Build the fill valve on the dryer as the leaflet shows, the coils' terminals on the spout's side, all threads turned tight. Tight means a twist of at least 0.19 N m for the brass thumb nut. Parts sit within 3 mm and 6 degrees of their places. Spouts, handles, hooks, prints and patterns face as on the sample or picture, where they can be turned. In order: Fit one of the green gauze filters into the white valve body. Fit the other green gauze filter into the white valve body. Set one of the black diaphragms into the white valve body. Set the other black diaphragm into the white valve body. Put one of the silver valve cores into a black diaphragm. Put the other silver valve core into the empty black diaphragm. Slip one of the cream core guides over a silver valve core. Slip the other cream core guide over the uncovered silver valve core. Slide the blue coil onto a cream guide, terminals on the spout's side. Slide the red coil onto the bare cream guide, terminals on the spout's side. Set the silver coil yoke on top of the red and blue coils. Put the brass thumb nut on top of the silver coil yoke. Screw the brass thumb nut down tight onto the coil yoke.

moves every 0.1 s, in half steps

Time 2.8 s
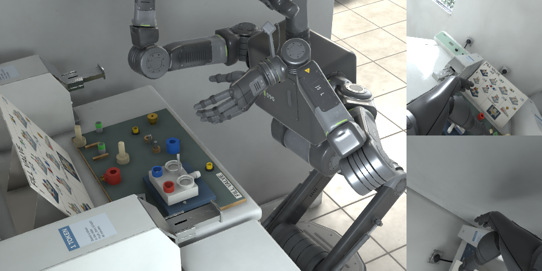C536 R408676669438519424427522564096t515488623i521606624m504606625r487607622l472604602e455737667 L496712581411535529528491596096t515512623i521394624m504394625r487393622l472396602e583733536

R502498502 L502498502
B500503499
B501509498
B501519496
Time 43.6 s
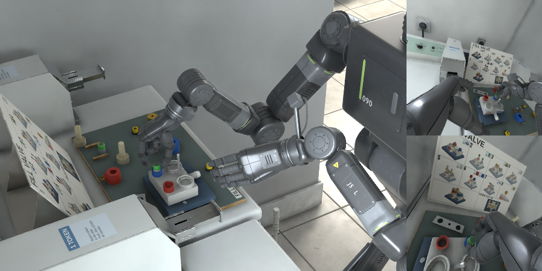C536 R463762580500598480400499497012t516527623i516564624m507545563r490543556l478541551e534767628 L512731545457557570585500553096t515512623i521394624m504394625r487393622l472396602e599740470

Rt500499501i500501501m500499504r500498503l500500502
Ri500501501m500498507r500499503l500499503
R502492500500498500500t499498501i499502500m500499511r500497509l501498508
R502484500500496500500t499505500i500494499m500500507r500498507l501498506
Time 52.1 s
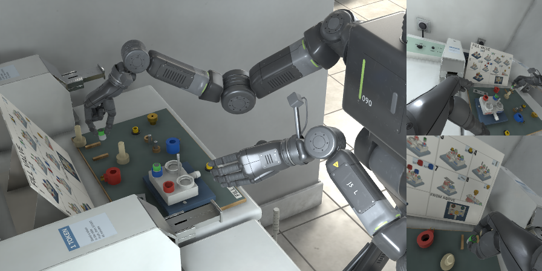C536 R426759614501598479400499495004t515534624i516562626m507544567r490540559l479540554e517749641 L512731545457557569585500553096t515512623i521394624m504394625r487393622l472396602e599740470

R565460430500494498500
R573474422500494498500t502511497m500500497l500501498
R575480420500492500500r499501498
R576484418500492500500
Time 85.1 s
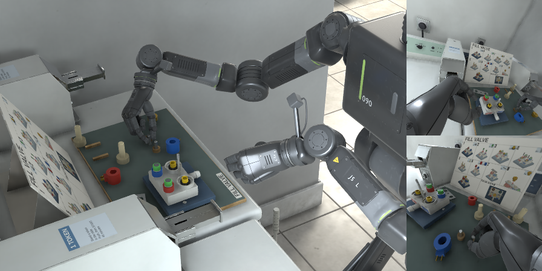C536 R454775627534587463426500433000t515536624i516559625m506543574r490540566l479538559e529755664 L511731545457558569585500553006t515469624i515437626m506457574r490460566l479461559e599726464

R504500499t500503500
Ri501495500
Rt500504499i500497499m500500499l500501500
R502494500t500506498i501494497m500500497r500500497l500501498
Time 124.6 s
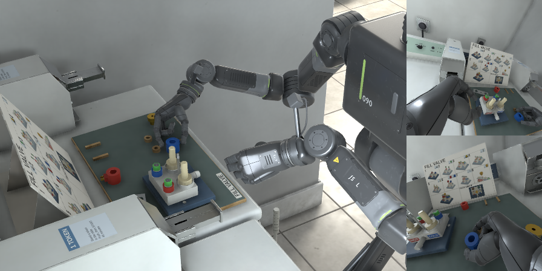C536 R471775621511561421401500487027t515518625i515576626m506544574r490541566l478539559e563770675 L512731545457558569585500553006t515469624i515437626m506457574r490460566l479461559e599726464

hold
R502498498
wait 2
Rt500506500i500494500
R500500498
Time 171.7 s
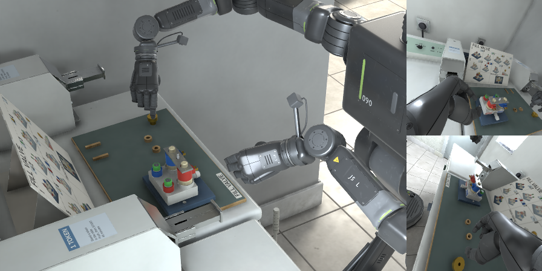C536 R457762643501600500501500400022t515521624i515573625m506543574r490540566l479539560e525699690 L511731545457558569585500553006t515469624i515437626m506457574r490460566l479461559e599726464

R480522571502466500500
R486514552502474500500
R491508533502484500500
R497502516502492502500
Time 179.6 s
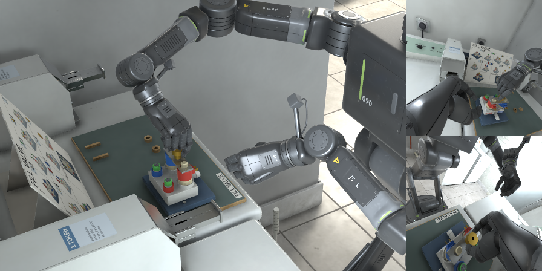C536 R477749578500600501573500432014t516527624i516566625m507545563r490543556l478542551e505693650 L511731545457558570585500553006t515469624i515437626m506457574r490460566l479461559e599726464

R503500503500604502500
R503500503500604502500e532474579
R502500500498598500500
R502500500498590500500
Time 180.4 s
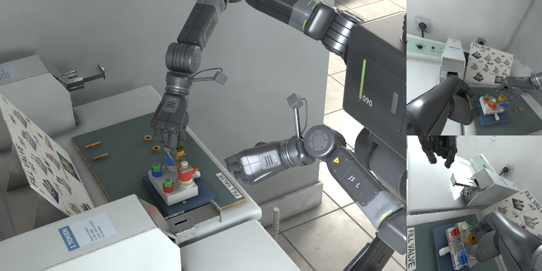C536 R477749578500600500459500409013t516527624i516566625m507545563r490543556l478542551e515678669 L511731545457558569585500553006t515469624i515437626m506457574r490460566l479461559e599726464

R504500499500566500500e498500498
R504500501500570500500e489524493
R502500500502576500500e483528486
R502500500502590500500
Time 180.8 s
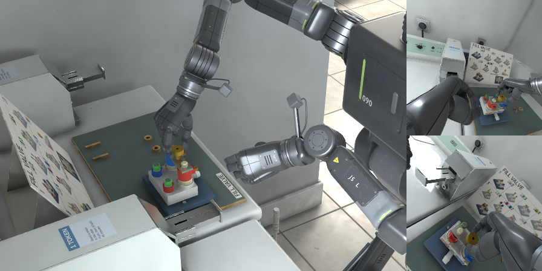C536 R477749578500600500422500438013t515527624i516566625m507545563r490543556l478542551e514680668 L511731545457558569585500553006t515469624i515437626m506457574r490460566l479461559e599726464

R502500500502600500500
R504500499502606500500e474478412
R504500499502608500500
R502500500502608500500e480486395
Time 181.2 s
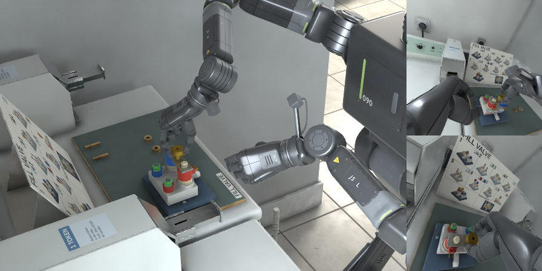C536 R477749578500600500400500504013t515527624i516566625m507545563r490543556l478542551e509677653 L512731545457558569585500553006t515469624i515437626m506457574r490460566l479461559e599726464

R504500501502596500500
R504498501502556498500
R504500501500522498500
hold
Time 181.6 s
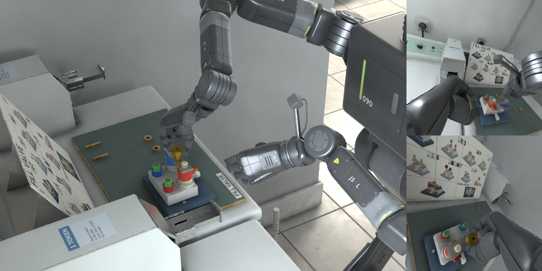C536 R477749578500600500411500546013t515527624i516566625m507545563r490543556l478542551e507677642 L511731545457557570585500553006t515469624i515437626m506457574r490460566l479461559e599726464

hold
Rt503514496i501487496
R502500498502498498500t501506499i500494499
R502500500502496500500t499500500i501500500
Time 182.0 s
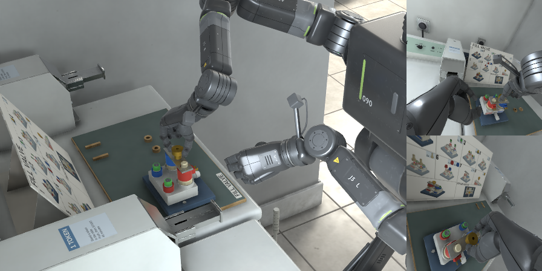C536 R477749578500600500411500546014t516527624i515567625m507545563r490543556l478542551e507677641 L512731545457558569585500553006t515469624i515437626m506457574r490460566l479461559e599726464

R504500501500488500500t499499500i501501500
R504498501500456500500t500498500i501501500e505498540
R502498500500420500500t500498500i500501500
R502496502500400500500t500496500i500502500e518508592
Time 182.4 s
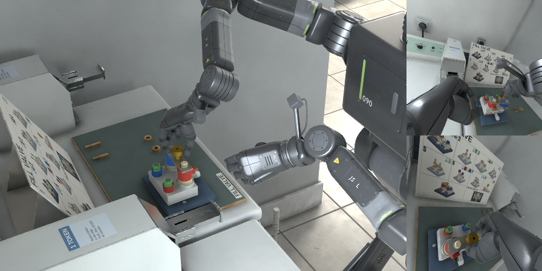C536 R477750578500600500402500519017t515525624i516569626m507545563r490543556l478542551e508677649 L511731544457557570585500553006t515469624i515437626m506457574r490460566l479461559e599726464

R503496503500396500500
R503496503498394500500i500502500m500499502r500499502l500499501
R502496500498396500500m500499506l500498504e524522577
R500496500498406500500m500498507r500498506l500499503
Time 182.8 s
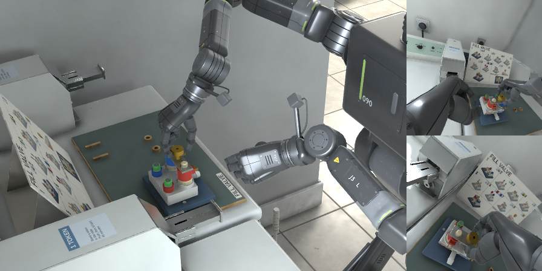C536 R478750578501600501415501448021t515522624i516572626m507544565r490542558l478541552e512681666 L512731545457558569585500553006t515469624i515437626m506457574r490460566l479461559e599726464

R498494498498418502500i499500500m500499506
R500496498498424502500m500500504r500499504l501500502
R500496498500426502500m500500503r500500504e499534514
R502496498500426500500r500500502l501498503e492558508
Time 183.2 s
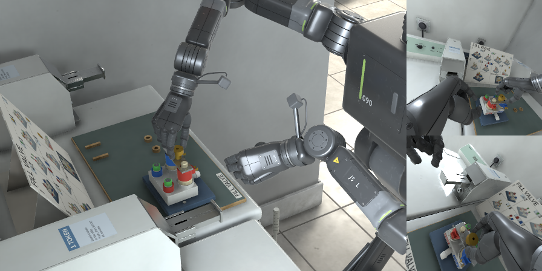C536 R477749578500600500455500411021t515522624i515572626m507543572r490540563l478540555e514686672 L511731545457558569585500553006t515469624i515437626m506457574r490460566l479461559e599726464

R502498500500422500500m500500502r500500502l501498503e485572495
R504498501500412500500r500500502e480570479
R504498501500406500500l500500502
R504498499500398500500m499500501
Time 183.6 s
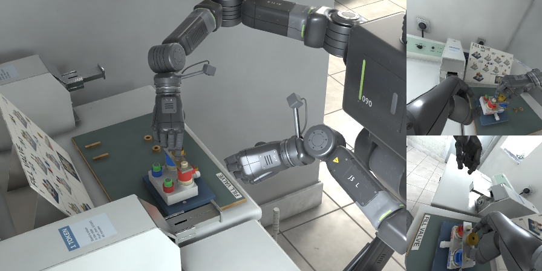C536 R477749578500600501511501401021t515522624i515572626m507543573r490540566l479538558e510698668 L511731545457558569585500553006t515469624i515437626m506457574r490460566l479461559e599727464

R503498497500396502500
R503498497498394502500l500501501
R504496499500406500500e475504410
R504496499500444500500
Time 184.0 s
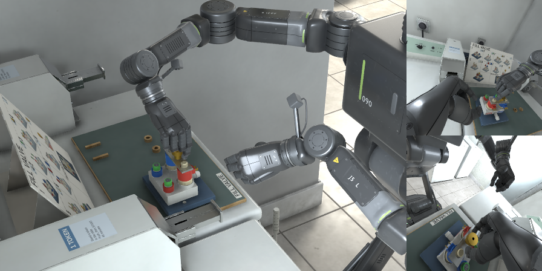C536 R477749578500600499573499432021t515522624i515572626m506543574r490541566l479539559e504702652 L511731545457558569585500553006t515469624i515437626m506457574r490460566l479461559e599726464

hold
R503498503502496500500
hold
hold
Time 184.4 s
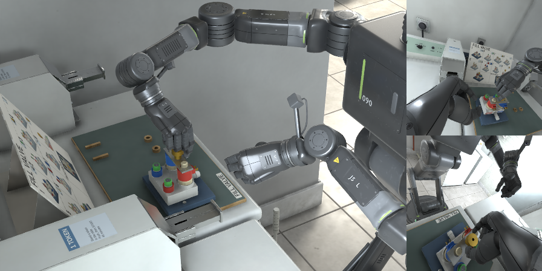C536 R478749578500600500579500439021t515522624i515572626m506543574r490541566l479539560e504701649 L512731545457558569585500553006t515469624i515437626m506457574r490460566l479461559e599726464

hold
hold
hold
R502500500
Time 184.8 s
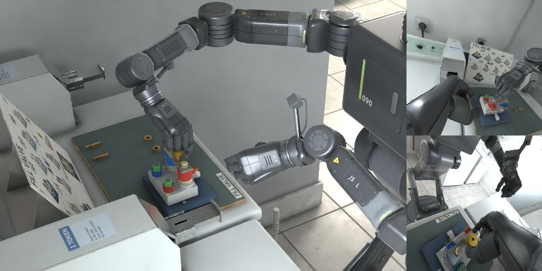C536 R477749578500600500579500439021t515522624i515572626m506543574r490541566l479539560e504701649 L511731545457558569585500553006t515469624i515437626m506457574r490460566l479461559e599726464

hold
hold
hold
R502498500500502500500t500504500i500494499
R502498500500504500500t500505500i500493499
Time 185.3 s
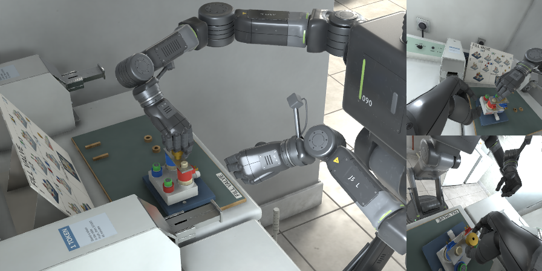C536 R477750578500600500579500438018t515524624i515569625m506543574r490541566l479539560e504702649 L511731545457558569585500553006t515469624i515437626m506457574r490460566l479461559e599726464

R502498500500506500500i500494500
R502498500500506502500t500504500i500496500
Rt500503499
R502498500500512500500t501509498i501491497m500500498r500500497l500500498
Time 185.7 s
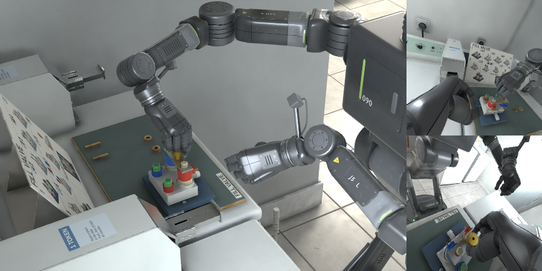C536 R477750578500600500576500435014t515526624i515567626m506543574r490541566l479539560e504702650 L512731545457558569585500553006t515469624i515437626m506457574r490460566l479461559e599726464

R502498498500544500500t501514496i502485495m501500497l501500497
R502498500500580500500t501515496r500500497e520492574
R502496500500598500500t501516496i502486496m500500497r500500497l501501497
R502496500500602500500m500500497r500500497
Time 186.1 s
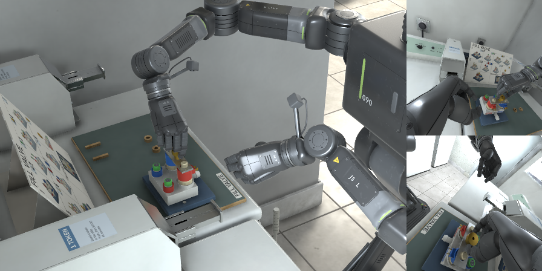C536 R477750578500600501532501405013t515527624i515566625m507543570r490541562l479540556e507700662 L512731545457558569585500552006t515469624i515437626m506457574r490460566l479461559e599726464

R502498500498598502500i502485496m500500497r500500497l500500498e529478564
R502496500498592502500m500500497r500500497l500500498
R502496498500586500500
R502496498500586500500m500500497r500501497l500501498
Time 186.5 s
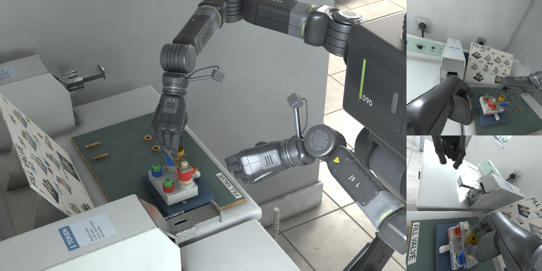C536 R477750578500600501470501405012t515527624i515566625m507543567r490540559l479540553e512696672 L512731545457558569585500553006t515469624i515437626m506457574r490460566l479461559e599726464

R502498498500584500500
R502498498500586500500m500500497l500501498
R502498498500590500500m500501498r499501499
R500496500500596502500
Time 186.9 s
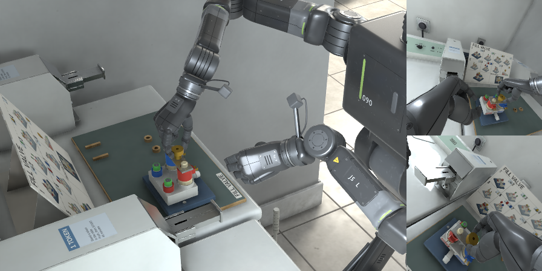C536 R477750578501600500421501439013t515527624i515566625m507544564r490542557l478541551e512693671 L511731545457558569585500553006t515469624i515437626m506457574r490460566l479461559e599726464

R500496500500600502500
R500498500500606500500m500501499r500501499
R500498500500606500500e471486410
R500496500500604500500
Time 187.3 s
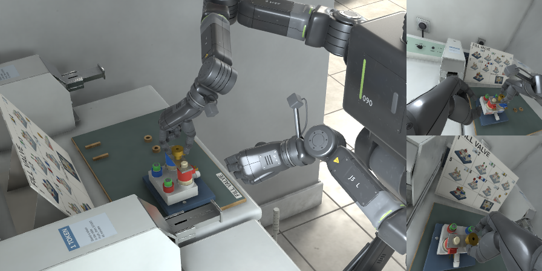C536 R477750578500600500400500507014t515527624i515565625m507545563r490543556l478541551e507691658 L512731545457558569585500553006t515469624i515437626m506457574r490460566l479461559e599726464

R502496500502604500500
R502498500502572500500
R502496500502534500500
hold
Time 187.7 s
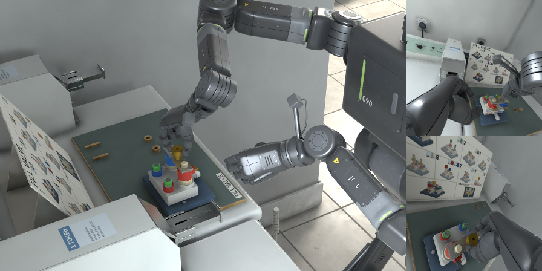C536 R477750578500600500411500546014t514527624i515565625m507545563r490543556l478541551e504691645 L511731545457557570585500553006t515469624i515437626m506457574r490460566l479461559e599726464

Rt504516496
hold
Rt501510498i501491498
R502498498500498500500t499502500i500499500
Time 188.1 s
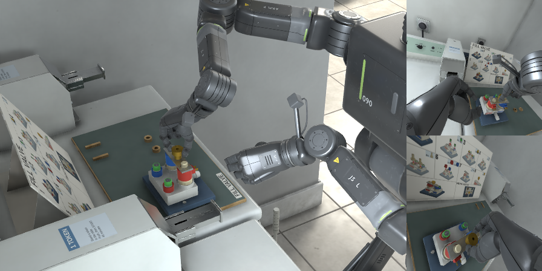C536 R477750578500600500411500546014t515526624i515566625m507545562r490543556l478541551e504691644 L512731545457558569585500553006t515469624i515437626m506457574r490460566l479461559e599726464

R502498500500496500500t499499500i500501500
R502498500500494500500t499499500i500501500
R502498500500480500500t499498500i500502500e503492513
R502498500500446500500t499498500i500502500
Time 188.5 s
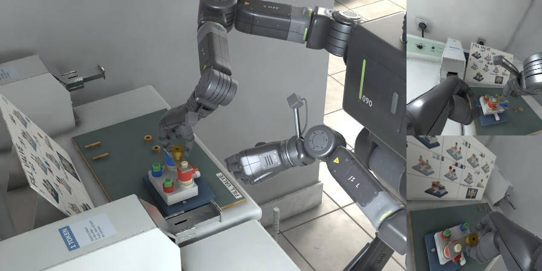C536 R477750578500600500407500537018t514524625i515568626m507545563r490543556l478541551e504690646 L511731545457558570585500553006t515469624i515437626m506457574r490460566l479461559e599726464

R502498500500414500500t500496500i500503500
R503498503500398500500t500497500i500503500m500499502r500499501l500499501
R503496503498394500500t501499500m500499506r500497503l501498503e529512590
R502496500498394500500r500498506l500498505
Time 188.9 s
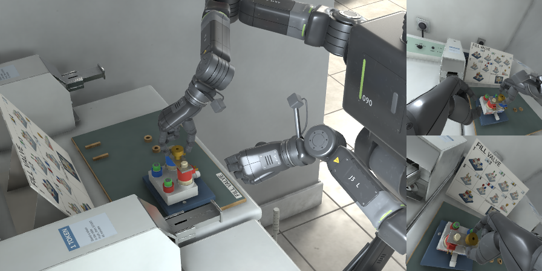C536 R477750578500600501405501468021t514521625i515571626m507544566r490540558l479540553e508692662 L512731545457558569585500553006t515469624i515437626m506457574r490460566l479461559e599726464

R502496498498398500500m500500506
R502498498498406500500m500500506r500500503e522510548
R502498498498412500500m500500502r500500502l501500502
R502496498498416500500m500500502r500500502
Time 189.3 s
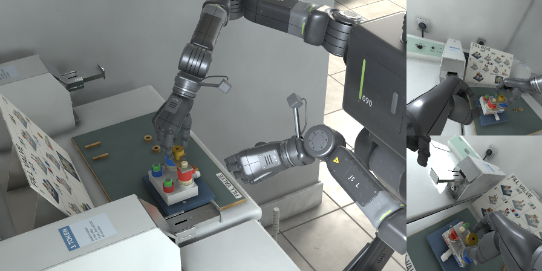C536 R477750578501600501444501417021t515522625i515572626m507544572r490540563l479539557e513694672 L511731545457558569585500553006t515469624i515437626m506457574r490460566l479461559e599726464

R502496498500416500500m500500502r500500502l501500502
R502496498500414502500r500500502l500500502
R502498498500410502500r500500502e483536476
R504498501498406500500
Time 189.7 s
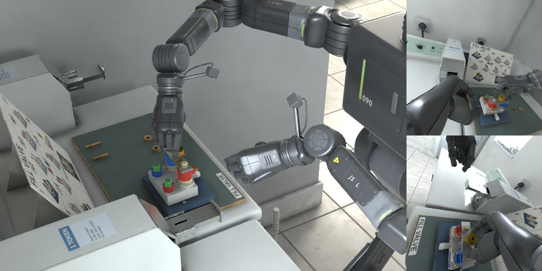C536 R477749578500600501501501400021t515522625i515572626m507544574r490540565l478539559e511698670 L511731545457558569585500553006t515469624i515437626m506457574r490460566l479461559e599726464

R504498501498398500500
R504498499500396500500
R505498497500394500500e471508410
R505498497500404500500
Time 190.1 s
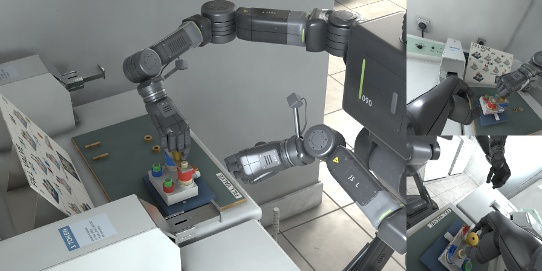C536 R477750578500600500567500426021t515522625i515572626m507544574r490540566l478539559e505703656 L511731545457558569585500553006t515469624i515437626m506457574r490460566l479461559e599726464

R504496499500440502500
hold
hold
hold
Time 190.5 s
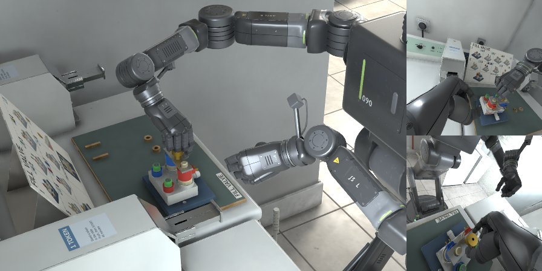C536 R477749578500600500579500439021t515522625i515572626m507544574r490540566l478539559e504703649 L512731545457558569585500553006t515469624i515437626m506457574r490460566l479461559e599726464

hold
hold
R500498498500502500500t500504500i500496500
R502498500500504500500t500506500i500494500
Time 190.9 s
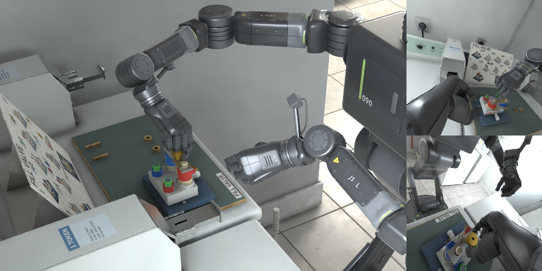C536 R477750578500600500578500438018t515523625i515570626m507544574r490540566l478539559e504703649 L511731545457558569585500553006t515469624i515437626m506457574r490460566l479461559e599726464

R502498500500504500500i500494500
R504498501500504500500t500501500i500494500
R504498501500506500500t501504499i501495499
R502498500500512500500t502511497i502490497m500500498r500500498l501500499
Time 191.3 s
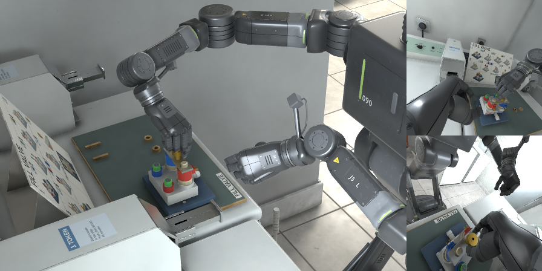C536 R477750578500600500576500435015t514525625i515567626m507544574r490540566l478539559e504703650 L512731545457558569585500553006t515469624i515437626m506457574r490460566l479461559e599726464

R502498500502544500500t502517495i502485495m500500497r500500497l501500497
R502498500502578500500t502517495i502485495e521492572
R502496502500600500500t502517496i502485496m500500497r500500497l501500497
R502496500498602502500m500500497r500500497l501501498
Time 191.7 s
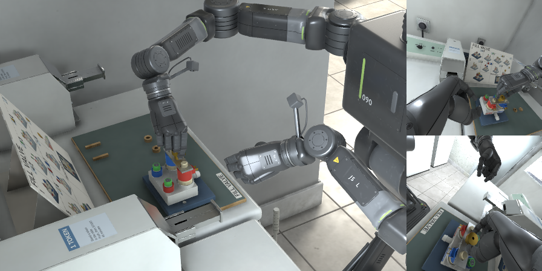C536 R477750578500600501531501405013t514527624i515566625m507544570r490540562l479539556e507702662 L512731545457558570585500552006t515469624i515437626m506457574r490460566l479461559e599726464

R502496500498598502500m500500497l500501498e528480566 Le498500500
R504496499498594500500m500500497r500500497l500500498
R502496498500588500500i502483495m500500497l500500498
R502496498500584500500
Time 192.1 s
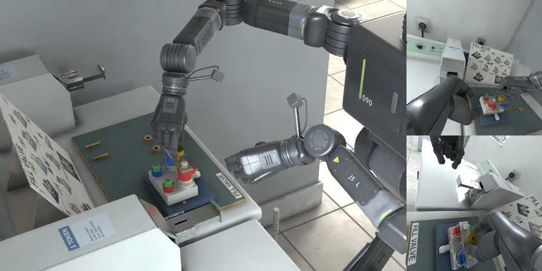C536 R477750578500600501468501405013t514527624i515566625m507544566r490540559l479540553e512698672 L511731545457558569585500553006t515469624i515437626m506457574r490460566l479461559e599726464

R502498498500586502500m500500497r500501498l500501498
R504498499500588502500
R502496498500590500500
R502496498500596500500i503484495m499501499r499501499l500501499
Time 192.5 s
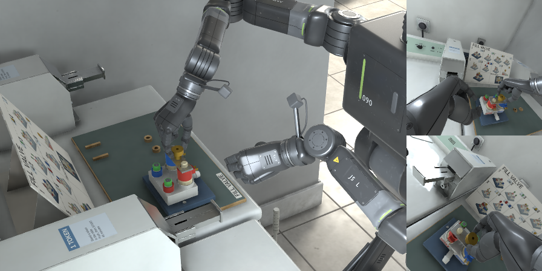C536 R477750578501600500419501441013t514527624i515566625m507544564r491541557l479541552e512696671 L511731545457558569585500553006t515469624i515437626m506457574r490460566l479461559e599726464

R502496498500602500500
R503498497500604500500e469488419
R502498498502604500500r500502499
R502496498502604500500
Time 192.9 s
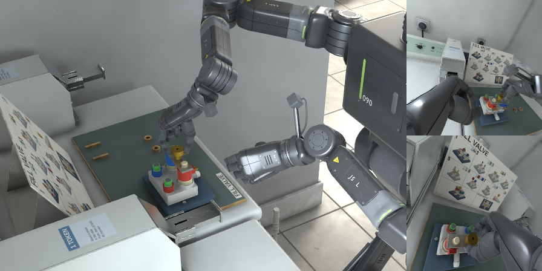C536 R477750578500600499400500508014t513526625i516566625m506545563r490542556l478541551e506694658 L512731545457558569585500553006t515469624i515437626m506457574r490460566l479461559e599726464

R502496498502600500500e479496403
R500496498502570500500
Rt505517496
R502496500
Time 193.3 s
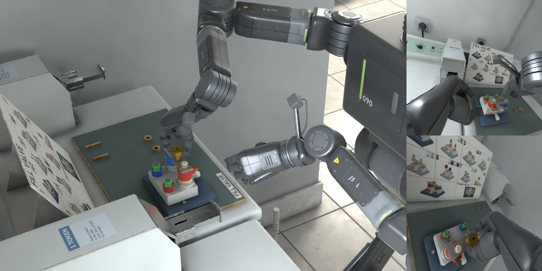C536 R477750578500600500411500546014t512526625i516565625m506545563r490543556l478541551e504694645 L512731545457557570585500553006t515469624i515437626m506457574r490460566l479461559e599726464

hold
hold
Rt503510498i501492498
R500496498500498498500t500501500i500499500
R502496498500496498500t499499500i500501500
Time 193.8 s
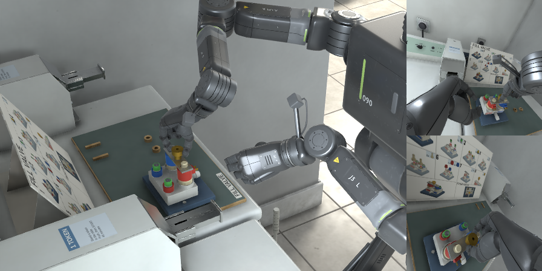C536 R477750578500600500411500546015t513526625i516566625m506545563r490543556l478541551e504694645 L512731545457558569585500553006t515469624i515437626m506457574r490460566l479461559e599726464

R502496500500488500500t500499500i500501500
R502498500500456500500t500498500i500502500
R502498500500420500500t500498500i500502500
R503498503500400500500t501496500i500504500m500499504r500499502l500499502e523500589
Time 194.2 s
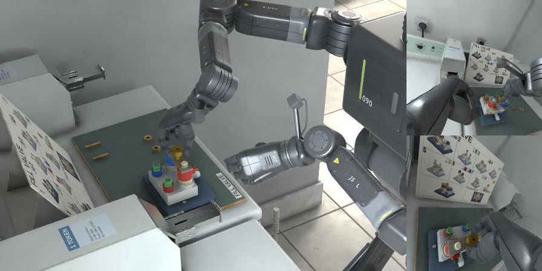C536 R477750577500600500402500518019t513523625i515569626m506545563r490543556l478541551e505694652 L511731544457557570585500553006t515469624i515437626m506457574r490460566l479461559e599726464

R503498503500396500500t502497500m500500506r500498506l501498505
R504498501500394500500t502499500m500500506r500499504l500499504
R502498498500394500500m500500506r500497504
R502498498500400500500m500499504r500498504l500500502
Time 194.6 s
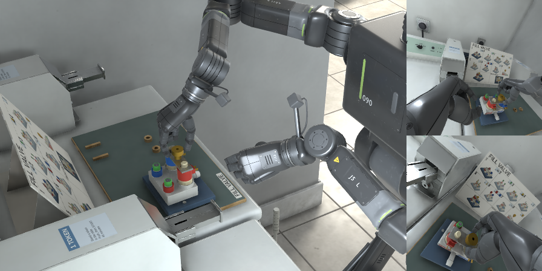C536 R477749578500600501414501449022t514521625i515572626m506544570r490541561l478540555e510696668 L512731545457558569585500553006t515469624i515437626m506457574r490460566l479461559e599726464

R502498500498406500500m500499504e520506539
R502498500498412500500m500500502
R502496500498416500500m500500502r500501502l500500502
R502496498498414500500
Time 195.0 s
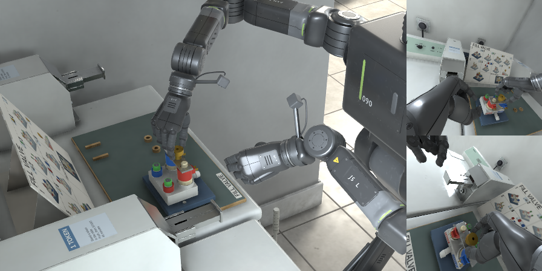C536 R477750578500600501461501408022t514521625i516572626m506543574r490539565l478540557e513697673 L511731545457558569585500553006t515469624i515437626m506457574r490460566l479461559e599726464

R502498498500412500500e485534474 Le500500502
R502498498500406500500l501500501
R504498499500402500500
R504498499498398500500
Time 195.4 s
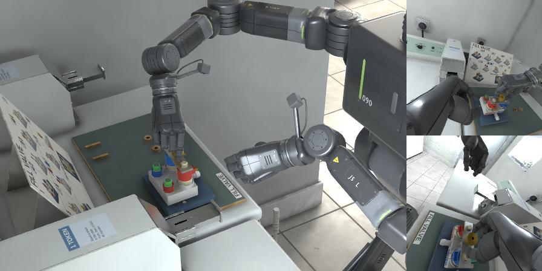C536 R477750578500600501523501403021t514521625i516572626m506543574r490540566l479540559e509703665 L511731545457558569585500553006t515469624i515437626m506457574r490460566l479461559e599726464

R504498499500394500500l500499501e472510414
R504498499500398500500
R504494499500432502500
R504496499500470502500
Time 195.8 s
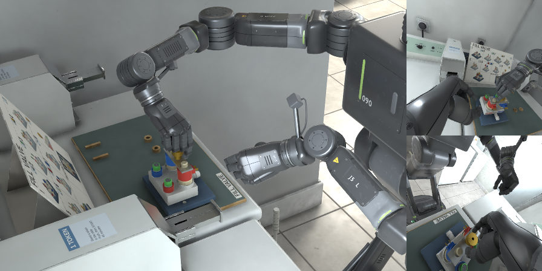C536 R477750577500600499577499437021t514521625i516572626m506543574r490540566l479539560e504705649 L511732545457558569585500553006t515469624i515437626m506457574r490460566l479461559e599726464

hold
R502498502
hold
Rt501507500i500494500
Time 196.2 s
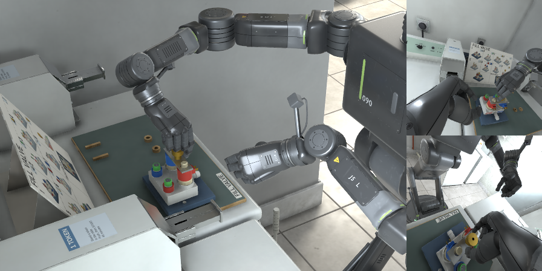C536 R477749578500600499579500439021t514521625i516572626m506543574r490540566l479539560e504705649 L512731545457558569585500553006t515469624i515437626m506457574r490460566l479461559e599726464

R502498498502504500500
Rt500507500i499494500
R502498500500506500500t500501500i500494500
Rt500505499i500496499
